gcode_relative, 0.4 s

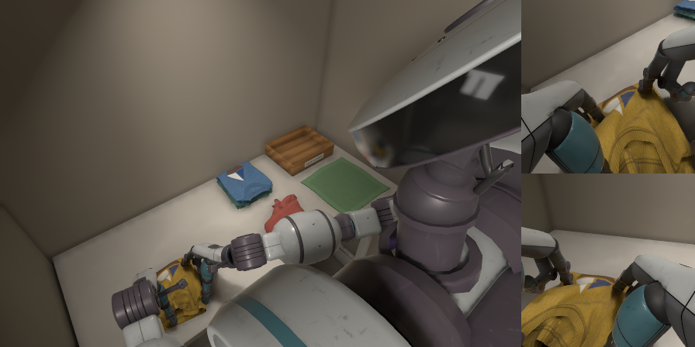R 523 129 806, 4 50 -87, 100 -7 1, 86, tips 21 -14 152, 22 130 153, 9 55 93. L 524 233 809, -4 -14 -99, -100 5 4, 80, tips 22 14 152, 21 -120 155, 9 -54 93. Base. Camera 1 269 1701, 58 -45 -68, -62 -78 -2

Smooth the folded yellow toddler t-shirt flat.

T1 G91 G1 X-0.1 Y0.9 Z11.3 A0.0 B0.0 C0.0 S85.9
T1 M100 (index) 0.1 -1.2 0.1
T2 G91 G1 X-0.5 Y-0.2 Z11.7 A0.0 B-0.2 C0.0 S79.6
T2 M100 (index) 1.1 0.5 0.6
